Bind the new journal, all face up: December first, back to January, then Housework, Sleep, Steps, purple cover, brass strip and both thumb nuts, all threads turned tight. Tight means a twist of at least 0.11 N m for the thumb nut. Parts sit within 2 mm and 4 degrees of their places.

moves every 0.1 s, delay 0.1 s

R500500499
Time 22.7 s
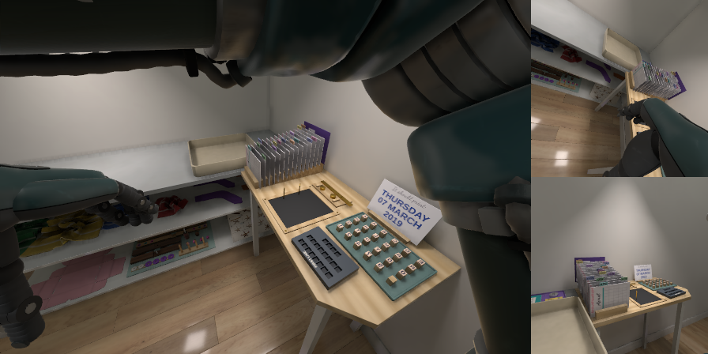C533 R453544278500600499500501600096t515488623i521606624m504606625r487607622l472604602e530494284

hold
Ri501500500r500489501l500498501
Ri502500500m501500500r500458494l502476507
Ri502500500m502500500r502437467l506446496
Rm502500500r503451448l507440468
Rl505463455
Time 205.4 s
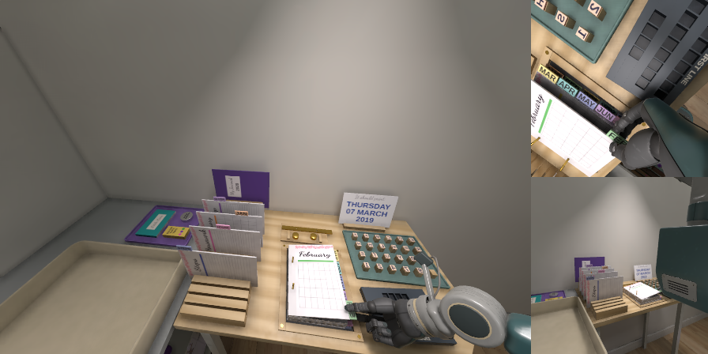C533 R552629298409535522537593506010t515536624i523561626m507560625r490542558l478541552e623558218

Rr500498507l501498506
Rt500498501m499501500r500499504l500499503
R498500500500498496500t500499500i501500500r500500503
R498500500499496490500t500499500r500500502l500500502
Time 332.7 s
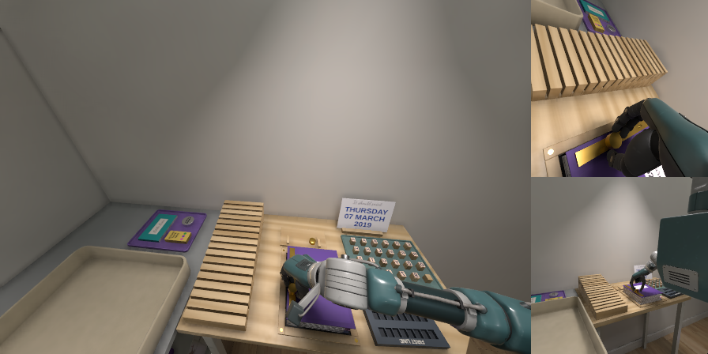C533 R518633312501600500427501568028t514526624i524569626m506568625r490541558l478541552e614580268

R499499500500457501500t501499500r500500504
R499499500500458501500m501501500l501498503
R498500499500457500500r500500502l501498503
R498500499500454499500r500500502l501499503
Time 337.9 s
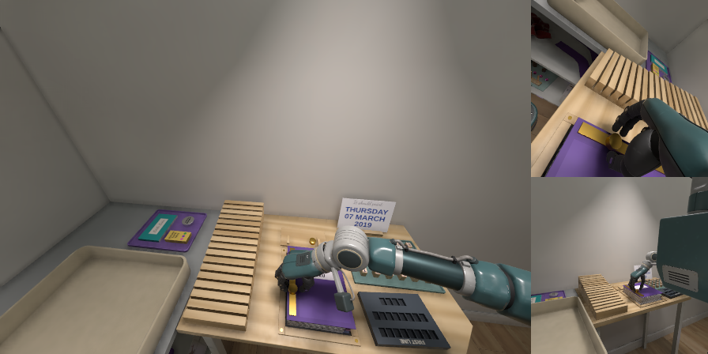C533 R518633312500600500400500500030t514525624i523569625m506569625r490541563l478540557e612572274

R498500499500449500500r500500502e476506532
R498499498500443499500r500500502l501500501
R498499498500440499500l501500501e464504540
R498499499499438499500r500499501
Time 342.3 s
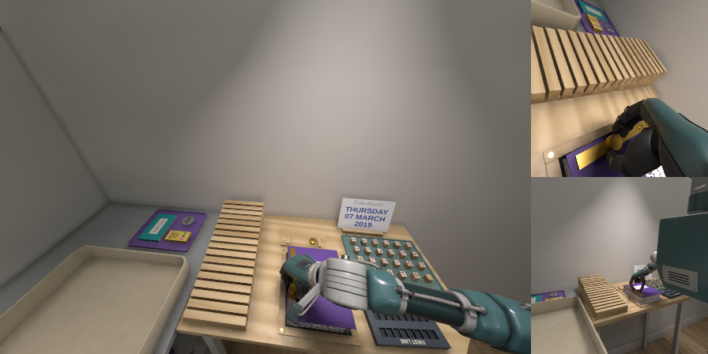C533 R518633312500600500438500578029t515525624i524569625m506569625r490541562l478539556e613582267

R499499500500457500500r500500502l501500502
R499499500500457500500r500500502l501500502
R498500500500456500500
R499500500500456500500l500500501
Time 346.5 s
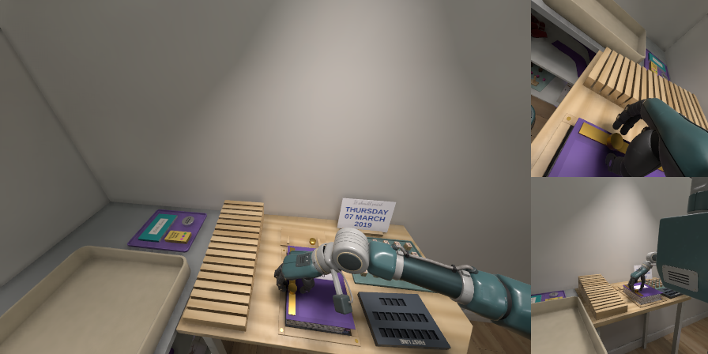C533 R518633312500600500403500526036t514521624i524572625m506572625r490540564l479539557e613578269

R500487502500502500500t501500501r500500501
R503478508500505500500l500500502
R512478523500514499500e503488499
R520483538500523499500e503488499
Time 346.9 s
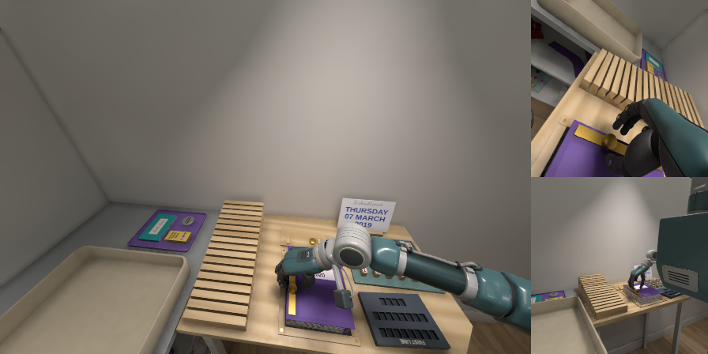C533 R520627315500600500405500531036t515521625i524572625m506572625r490540566l479539559e614575269

R524490547500530500500
R525495550500533500500
R524500552501533499500
R523503552501532499500
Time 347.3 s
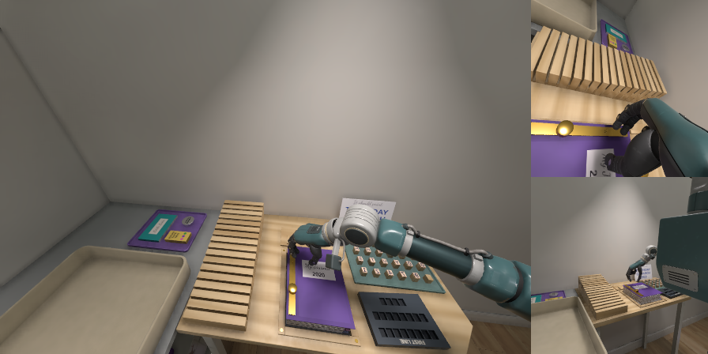C533 R530624335500600499427501568036t515521625i524572625m506572625r490540566l478539560e613574271

R523509550501533500500
R524515544501533500500
R522522531501531500500
R519526518501527499500e494511505
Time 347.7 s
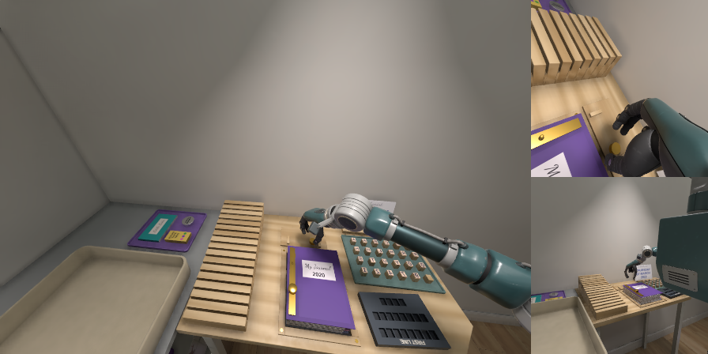C533 R541630356500600499471501596036t515521625i524572625m506572625r490540566l478539560e609578276

R513524509501521499500e496508503
R507518504501515500500e496509502
R503509501501508500500e497507501
Re499503500
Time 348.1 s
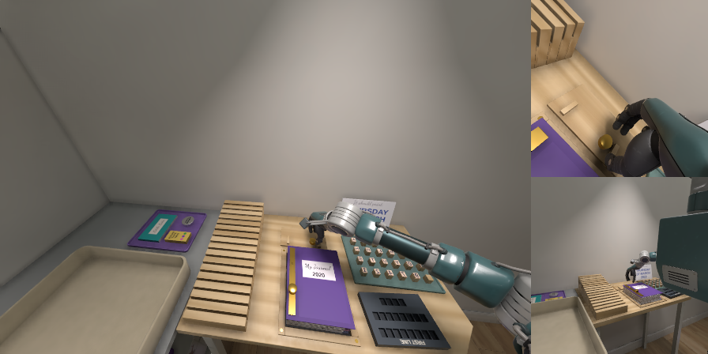C533 R546638359499600500494500600036t515521625i524572625m506572625r490540566l478539560e608581277

hold
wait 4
R498499499
hold
hold
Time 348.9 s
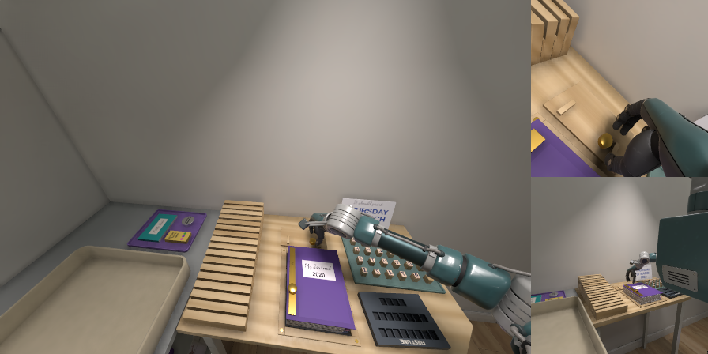C533 R546638359500600500494500600036t515521625i524572625m506572625r490540566l478539560e607581277

R499500500
R497507502
R496514503
R496516502
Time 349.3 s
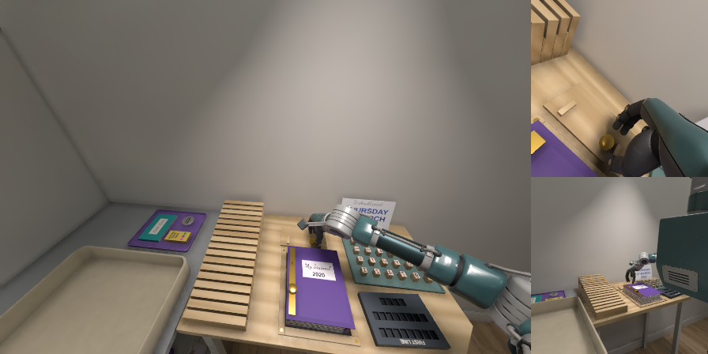C533 R545641361500600500494500600036t515521625i524572625m506572625r490540566l478539560e606583278

R498514500
R499509499
R499504499
hold
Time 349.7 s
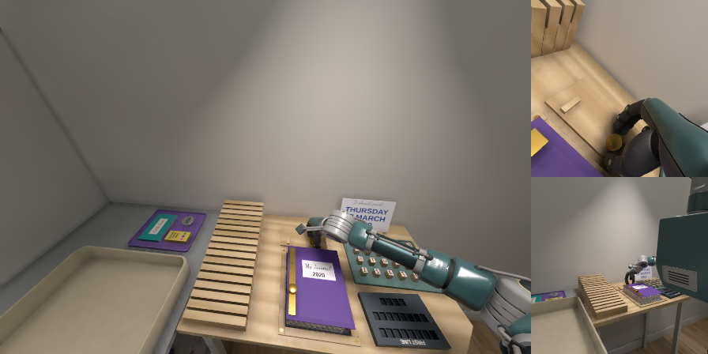C533 R545645361500600500494500600036t515521625i524572625m506572625r490540566l478539560e605585278

hold
Rt500504500i500499501m500497500
Rt500506500i500496501m500495500
Rt500506500i500495500m500495500
Rt500506500i500493500m500495500
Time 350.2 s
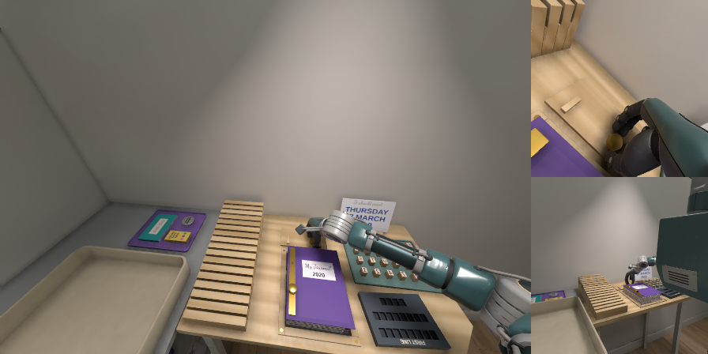C533 R544645361500600500494500600027t515527625i524569626m506568625r490540566l478539560e605585278

Rt500505500i500494500m500495500
Rt500505500i499494500m500495500
Rt500501500i499493500m501500500
Rt500507498i499497499m500498499
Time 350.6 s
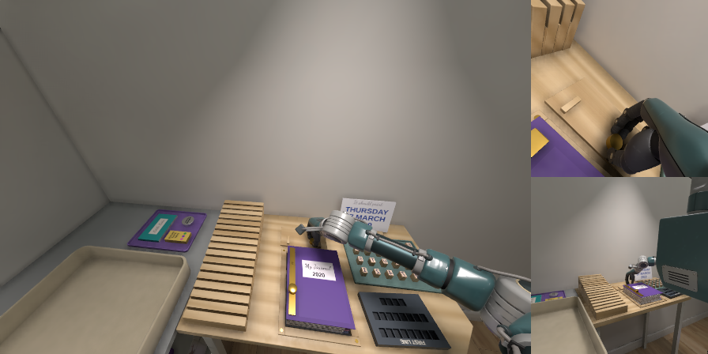C533 R544645361500600500494500600020t515529625i524563626m506564626r490540566l478539560e605585278

Rt501514496i499495498m500495498r500500498l500500497
Rr500500497l501500497
Rt501512496
Rm500494498r500500497l501501498
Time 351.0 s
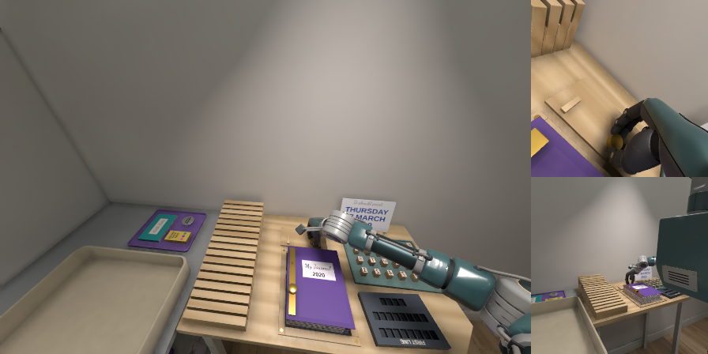C533 R545645361500600500494500600018t515531624i524563626m506565626r491540563l479539557e605585278

Rt501511497i499494498r500500497l501501498
Rl500500498
Rr500500497l500500498
R499498499
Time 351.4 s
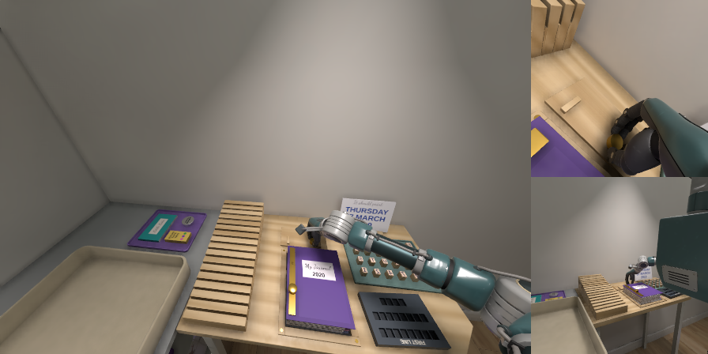C533 R545645361500600500494500600018t515531624i524563625m507564625r491540560l479540554e605585278

R499490498500498500500r499501497l500501498
R497480498500495500500
R489470494501488500500
R481465489501480499500t501512496r500501499l500501499
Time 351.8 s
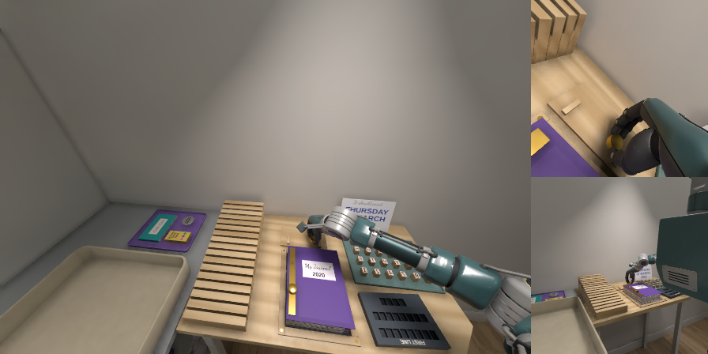C533 R543638360500600500486500599018t515531624i524563625m507564625r490541557l478541552e607582278

R474466483500475499500t502514496i499494498m499493497e505483500
R470471478500473500500t502515495i499493498r500501499l500501499e504485500
R470479472500472500500t502516495m500492497r500501499e504489498
R471487468500472500500r500502499e503493498
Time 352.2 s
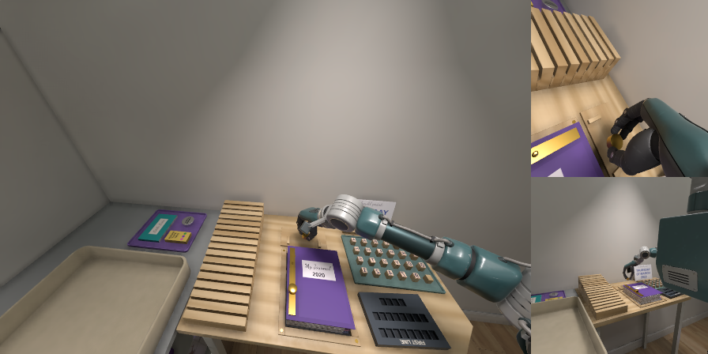C533 R532626351500600501449499586017t516531624i524563625m506564625r490542556l478542551e609576277

R473495468499475500500
R476501469499478500500
R481504475499482500500
R487505481499486500500
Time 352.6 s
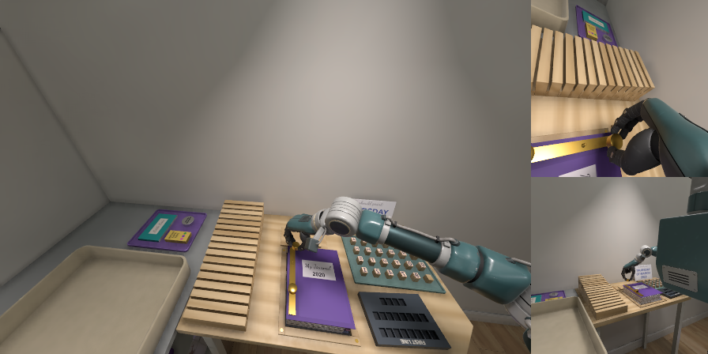C533 R522625339500600501424500565017t516531624i524563625m507564625r490543556l478542551e609575277

R493504489
R497502495499498500500
hold
hold
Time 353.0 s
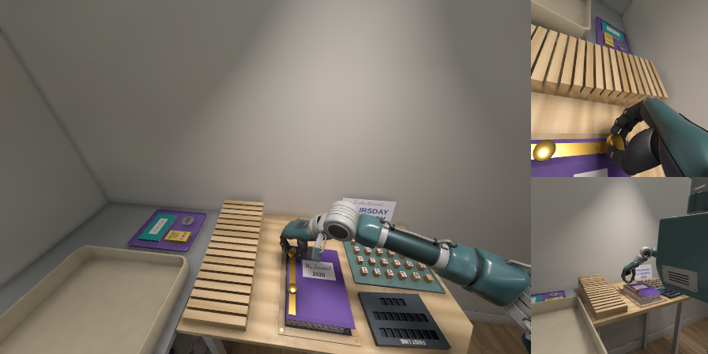C533 R520627336500600500420500560017t516531624i524563625m507564625r490543556l478542551e609576277

R499503495
R500506491
R501508489
R500506490
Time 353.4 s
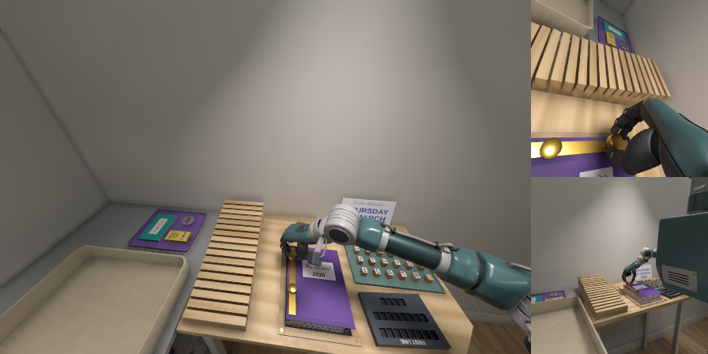C533 R521629333500600500420500560017t516531624i524563625m507564625r490543556l478542551e610577276

R499504494t500515496
hold
hold
hold
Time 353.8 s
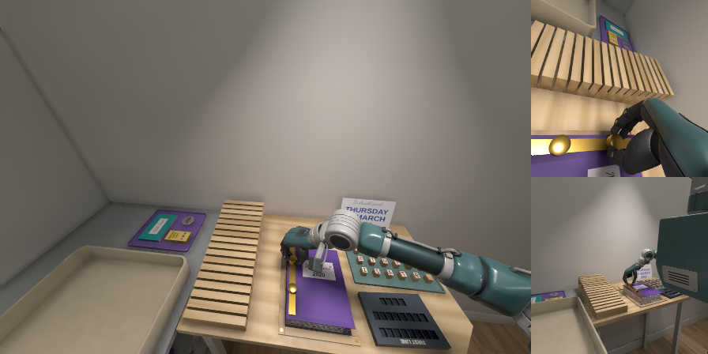C533 R521630332500600500420500560017t515531624i524563625m507564625r490543556l478542551e610577275

hold
R500500498
R500502498
R500504499
R499505499
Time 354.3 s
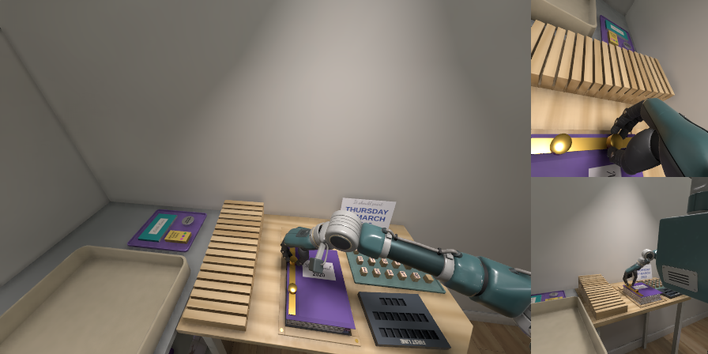C533 R521631332500600500420500560017t515531624i524563625m507564625r490543556l478542551e610577275

R499505499
R499499499
hold
hold
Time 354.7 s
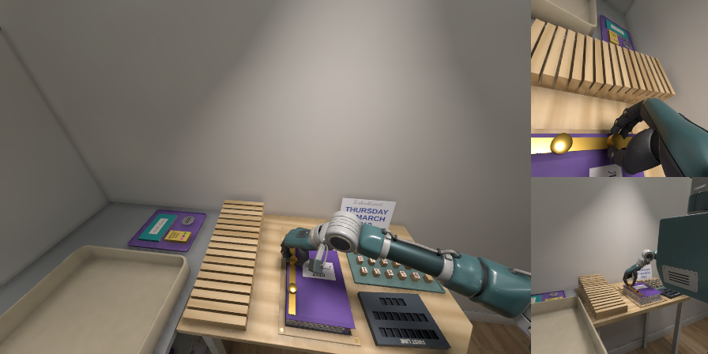C533 R521631332500600499420500560017t515531624i524562625m507564625r490543556l478542551e610577275

hold
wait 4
R499500499
Rt502515495m499492496
R499501499
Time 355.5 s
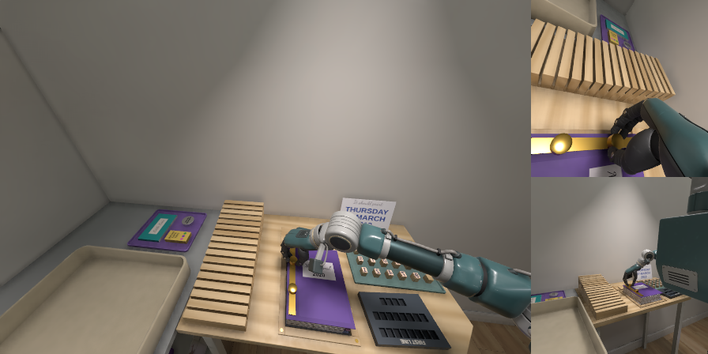C533 R521631332500600500420500560017t515531624i524562625m506564625r490543556l478542551e610577275

hold
hold
hold
R499499499
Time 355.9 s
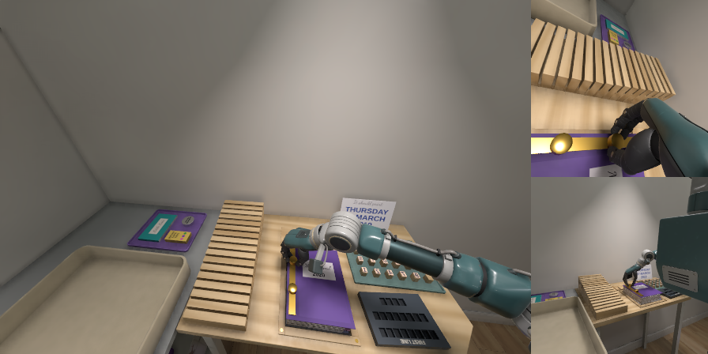C533 R521631332500600499420501560016t516532624i524563625m506563624r490543556l478542551e610578275

R499498499
R499497499
hold
R498499498
R498501498
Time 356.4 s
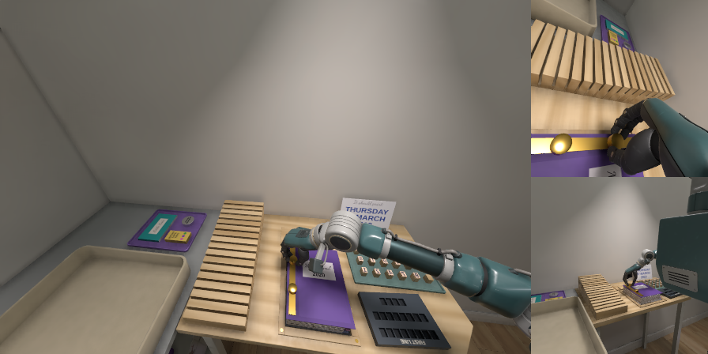C533 R521631332500600500420500560016t516532624i524563625m506563624r490543556l478542551e610577275

R499502499
R499504499
R499505499
R499506499
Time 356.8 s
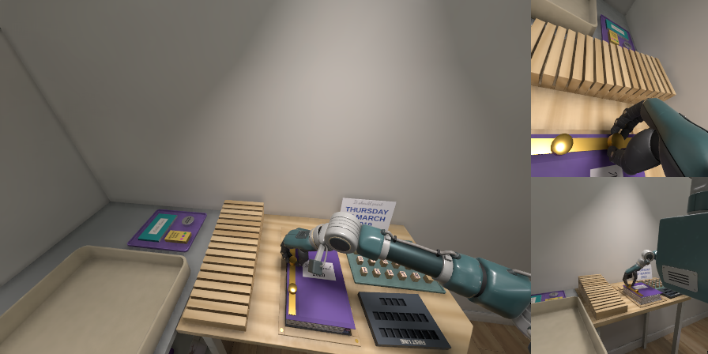C533 R521632332500600500420500560016t516532624i524563625m506564624r490543556l478542551e610578275

R500505499
hold
R499499499t500514496m500493498
hold
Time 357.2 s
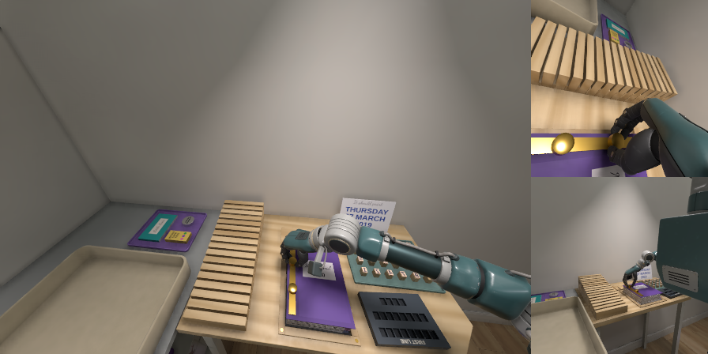C533 R521633332500600500420500560016t516532624i524563625m505564624r490543556l478542551e610578275

hold
hold
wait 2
R500500500500517500500t500517494i499492497m500492497
R499500502500534500500t500519493i498491497m500491496
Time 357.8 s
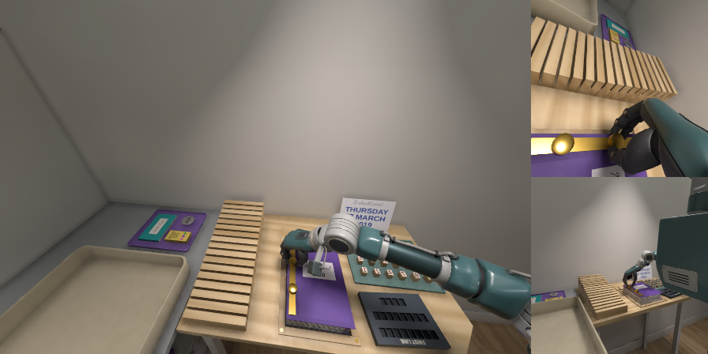C533 R521633332500600499426501567016t515532624i524562625m505564625r490543556l478542551e610579275

R499500502500541500500i498491497m500490496
R499499501501542500500t500519493
R500499501501542499500m500491497
R500499501501542499500t500515495i499493498m500493498
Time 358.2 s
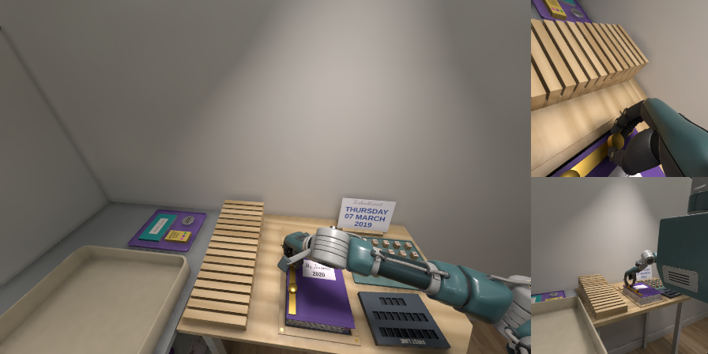C533 R520633332500600499476501597016t515532624i524562625m505563624r490543556l478542551e605586279

R500499501500542499500t500505498i500498499m500498499e472517524
R500499500500536499500t501500500i500501500m500501500
R500499500500501499500t500499500i500502500m500502500
R500499500500463499500i500503500m500502500
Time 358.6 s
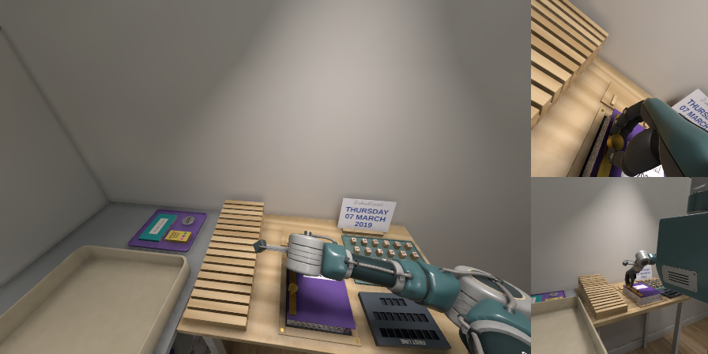C533 R521633332500600499514501599020t515529624i525563625m505564625r490543556l478542551e598591285

R501498499499444500500t500499500i500503500m500503500e536472471
R500498499500442500500t500498499i500504500m500504500e530463478
R498499500500448501500m500502500e520460489
R498499500500456501500t500497500i500502500r500499501l500500501e511464497
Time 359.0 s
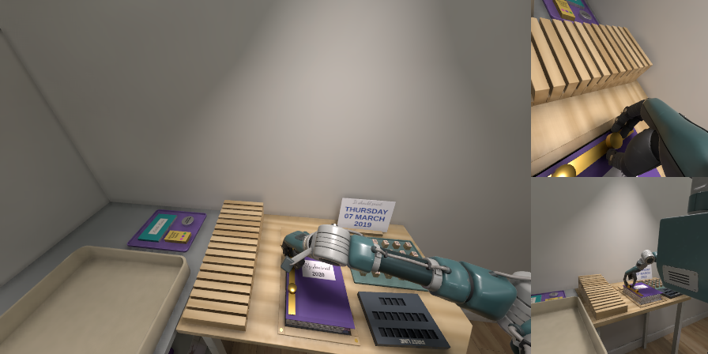C533 R520633333501600499440502580026t515527624i525567625m505568625r490543556l478542551e609577277

R499498500500460501500i499502500m500501500r500498504l501498503
R499498500500461501500r500499503l501497504e498485506
R499499500500462501500r500499506l500499504
R499498500500462501500l500500503
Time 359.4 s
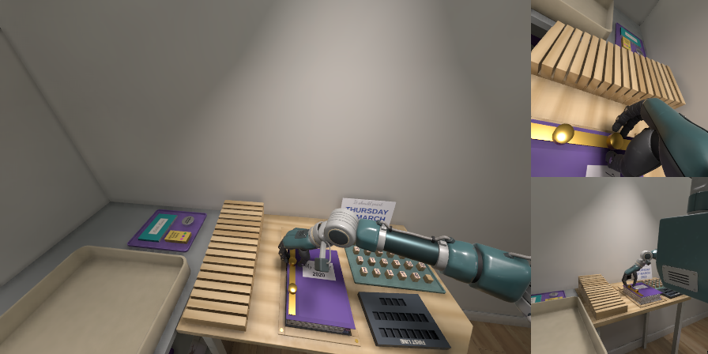C533 R521633333501600499407501536029t515524624i524569625m505569625r490541560l478540555e609570279

R498499499500458500500m501501500l500500503
R498500499500451500500r500500502
R498500499499446500500r500500502l500500502
R498499499499442500500e465505534
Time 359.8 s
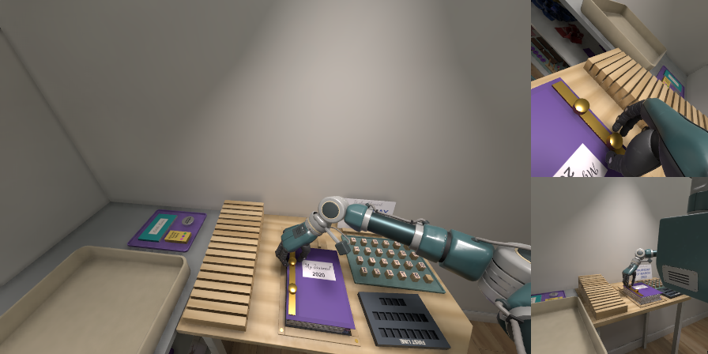C533 R521633333501600499405500469030t515524624i524569625m506569625r490541564l478540558e600574288

R498499498500439500500r500500502
R499499498500438500500r500499501l501499501e456500534
R499499498500438499500t500504500i500498500m500497500
R499500499500438499500i500492500m500492500e457492527
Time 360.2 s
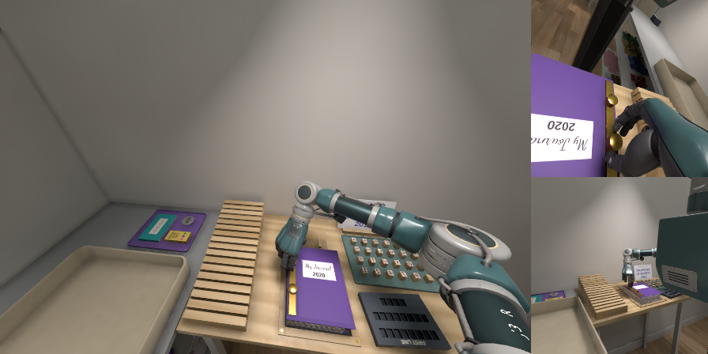C533 R520633332499600500464499407029t515525624i524569625m506569625r490540566l479539560e583574302

R499501499500438499500t500504500i500492500m500496500e462487522
R500500500500438499500t500504500i500496500m500496500
R500499500501453498500t499500500i499500500e477491511
R500500499501497498500t500508498i499497499m500497499r500500499l500500499
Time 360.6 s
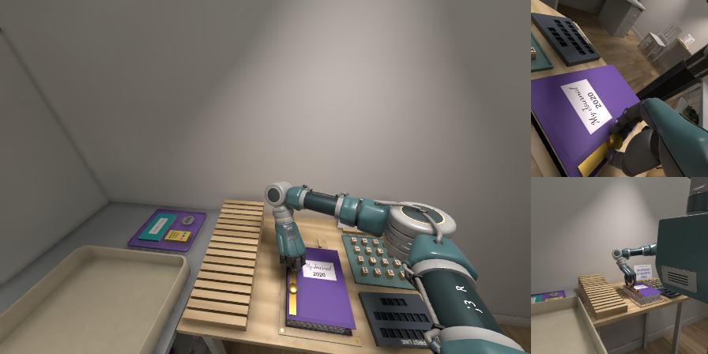C533 R520633332499600499544499410020t515529625i524564626m506563625r490540566l479539560e571569309

R501500499501539499500t501515495i499492497m499494497r500500497l500500497e517504492
R501500500500559500500t502517495i499490497m499493497l501500497
R500500500500562500500t503515495i499492498r500500497e535507481
R500499499501562499500t504517495i499491498r500500497l501501497
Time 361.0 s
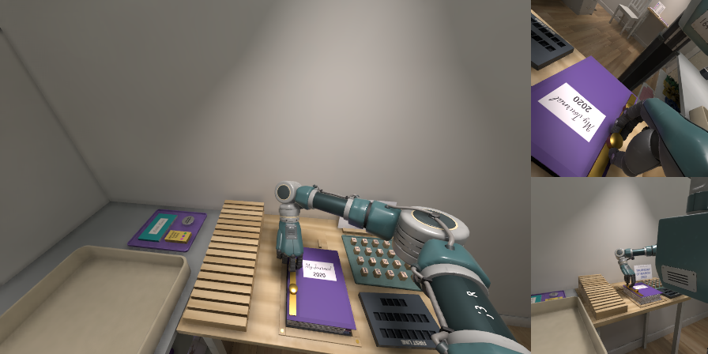C533 R520633332500600499477499403016t513531624i524563625m506562624r490540563l479539557e581572304

R500499499501562499500t505518494i498490497m500493497e544501471
R500500499501563500500r500500497l500500498
R501500499501562501500r500500497l500500498
R501499499501558501500l500500498e538494464
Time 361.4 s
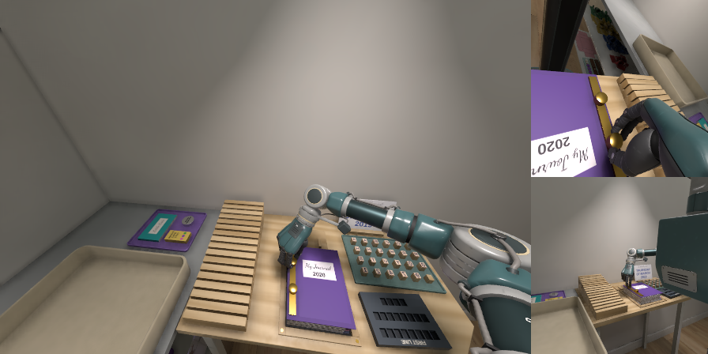C533 R520633333501600499410500457016t514531624i523563625m506561624r491540559l479540554e598572291

R500499499501555500500
R499499498501549500500r499501498l500501499
R499499498501543501500
R499499498501539501500e512497484
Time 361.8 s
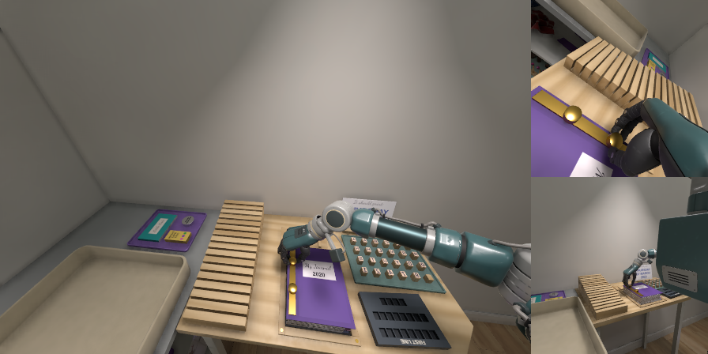C533 R521633333500600499404501527016t515531624i523563625m506561624r490540557l479541552e608569280

R498499498501539500500m500494498r500502499l500501499e508512486
R498499498501539499500t503515495i499490497m500495498e504526488
R498499498501540500500t503517494m500494498e499534491
R497499498501545500500r500501499e490545496
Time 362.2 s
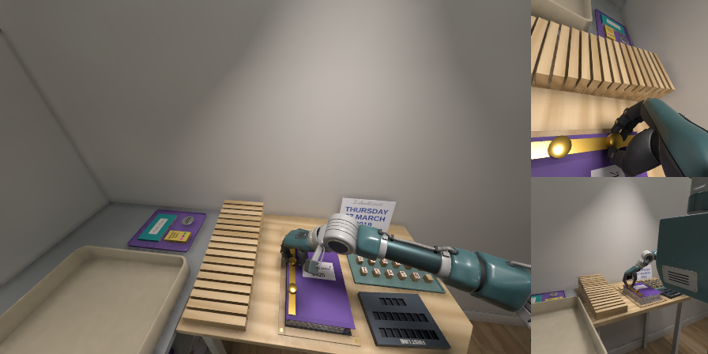C533 R521633333500600499440501580016t514531624i524563625m506561624r490542556l478542551e609577276

R498499498501554499500e478551506
R498499499501560499500t502508498i499495499m500497499
R498499499501561500500t501500500i499500500m500500499r500499500
R498498499501531500500t500499500i500501500m500501500
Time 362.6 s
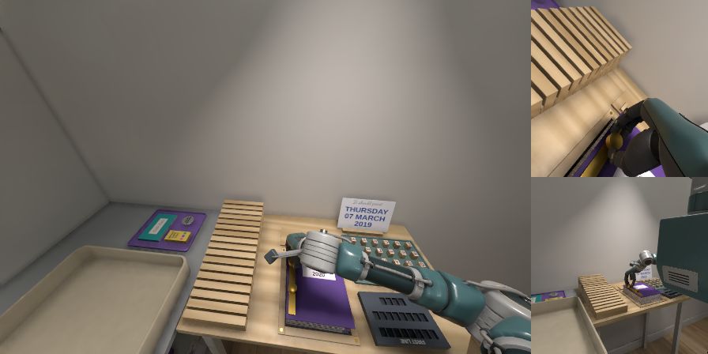C533 R521633333499600499516501599019t514529624i523563625m506562624r490542556l478542551e598595282

R498498499500483499500t501499500i500502500m500502500
R499498499500451499500t501499500i500503500m500502500
R500499499500441499500t501498500i500504500m500503500e534467476
R499499499500444500500m500503500e526457487
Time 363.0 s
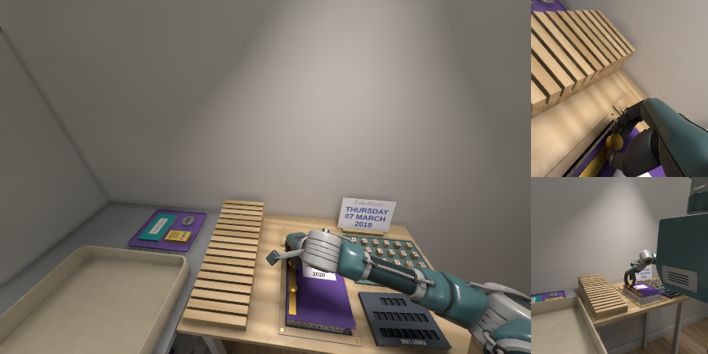C533 R521633332501600499462502593023t514527624i524566625m506565624r490542556l478542551e605588276

R498498500500452501500i500502500e517453498
R499498500500458501500t500499500i500502500m500502500r500498502l500499501e508460504
R500498500500460501500t500499500m500502501r500499506l500498505
R500499500500460501500t500499500m500502501r500499505l500499504
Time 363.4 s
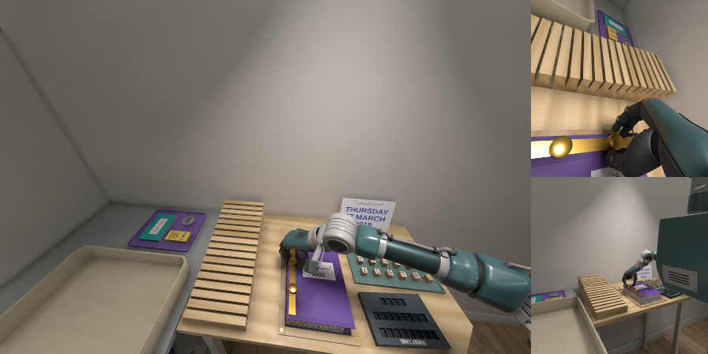C533 R521633333501600499411501545028t515526624i524569625m506568625r490540560l478540554e610573277

R499500500500460501500l500499503
R498500499500458500500r500501504l500500502
R498500498500452500500m500501500r500500504e479505525
R498499499500445500500t501499500r500501503l501500502
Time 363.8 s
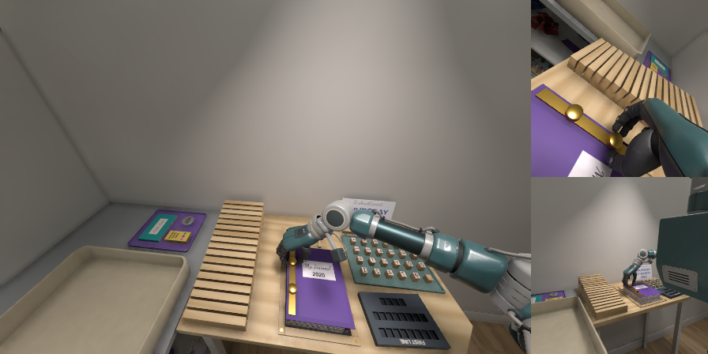C533 R521633333501600500400501491029t514525624i524569625m506569625r490541564l478540556e604575284

R498499499499441500500r500500502
R498499498499439500500l500500502e459501537
R498499499500438500500l500500502
R499499499500438499500t500502500i500497500m500497500
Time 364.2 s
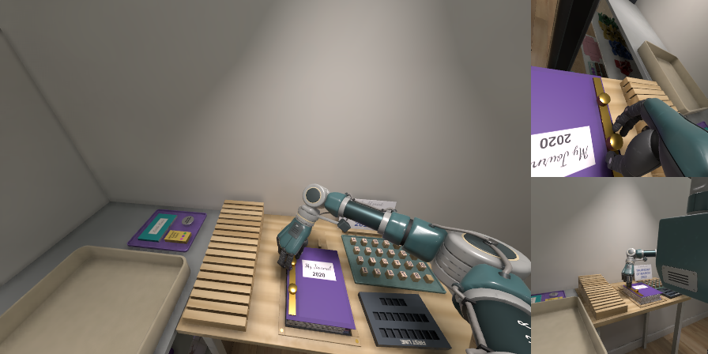C533 R520632332499600500452499412030t515524624i524569625m506569625r490541566l478539559e588576298

R499500498500438499500t500508500i500496500m500496500e457493527
R499500499500438499500t500509500i500495500m500496500e459473526
R499500499501438499500t500503500i500495500m500495500e462459523
R500499499501444498500t500497500i500495500m500496500e469458516
